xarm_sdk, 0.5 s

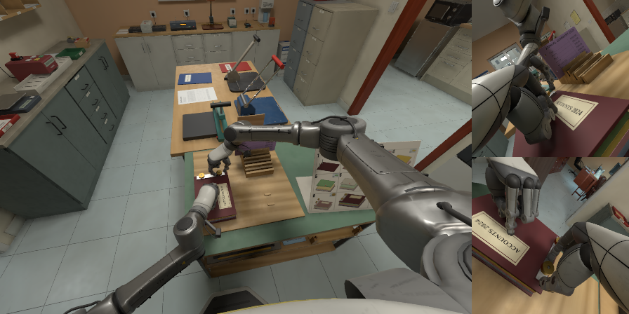R 638 -26 944, 0 0 -100, -12 99 0, 20, tips 14 25 134, 17 76 135, 7 47 80, -11 43 71. L 534 -3 931, 52 -24 -82, -75 33 -57, 0, tips 22 -48 87, 19 -52 135, 7 -47 80, -11 -43 71. Base. Head -10 48. Camera 134 -13 1603, 66 -12 -75, -17 -98 0
right.set_servo_cartesian([637.9, -25.8, 943.8, 179.9, 0.2, -172.9])
right.set_gripper_position(165)
right.move_thumb(14.4, 25.1, 134.2)
right.move_index(16.8, 76.2, 135.4)
right.move_middle(6.8, 46.8, 80.1)
right.move_ring(-11.0, 43.2, 70.9)
left.set_servo_cartesian([534.0, -3.2, 930.5, -145.0, -0.2, -114.1])
left.set_gripper_position(0)
left.move_thumb(22.5, -47.6, 86.6)
left.move_index(18.8, -51.7, 134.5)
left.move_middle(6.6, -47.3, 80.3)
left.move_ring(-10.8, -43.1, 71.3)
base.move(0.0, 0.0, 0.0)
head.move(-10.0, 48.0)

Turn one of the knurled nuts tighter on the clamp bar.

right.set_servo_cartesian([638.8, -26.9, 943.8, 180.0, 0.1, -173.1])
right.set_gripper_position(90)
right.move_thumb(15.8, 31.6, 134.2)
right.move_index(16.3, 68.9, 135.5)
right.move_middle(6.7, 46.9, 80.3)
right.move_ring(-11.0, 43.1, 70.9)
left.set_servo_cartesian([534.1, -3.3, 930.4, -145.1, -0.2, -114.1])
left.move_thumb(22.7, -47.3, 86.8)
left.move_index(18.2, -52.5, 134.9)
left.move_middle(6.6, -47.3, 80.2)
left.move_ring(-10.6, -43.0, 71.2)
head.move(-10.1, 47.9)
